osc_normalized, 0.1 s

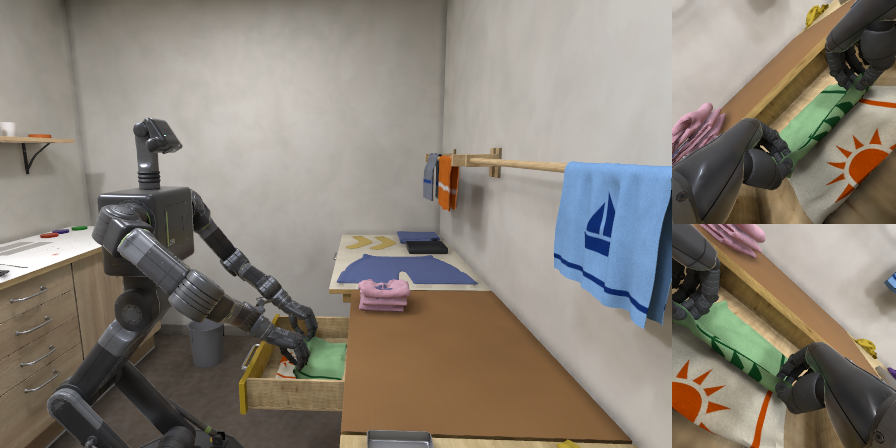R 466 -90 744, 25 1 -97, 97 4 25, 0, tips 16 44 121, 21 59 125, 4 58 124, -13 55 122, -28 56 109. L 469 87 744, 24 -8 -97, -92 31 -25, 0, tips 17 -44 121, 21 -59 124, 4 -58 124, -13 -55 122, -27 -57 109. Base. Camera 649 -1241 1390, -5 98 -18, 100 5 -1

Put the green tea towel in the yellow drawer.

[-0.040, 0.001, -0.017, 0.003, 0.025, 0.000, 1.00, 0.000, 0.000, 0.000, 0.000, 0.000, 0.000, 0.000, 0.000, 0.000, 0.000, 0.000, 0.000, 0.000, 0.000, 0.000, -0.037, -0.005, -0.016, 0.004, 0.030, 0.001, 1.00, 0.000, 0.000, 0.000, 0.000, 0.000, 0.000, 0.000, 0.000, 0.000, 0.000, 0.000, 0.000, 0.000, 0.000, 0.000, 0.000, 0.000, 0.000]
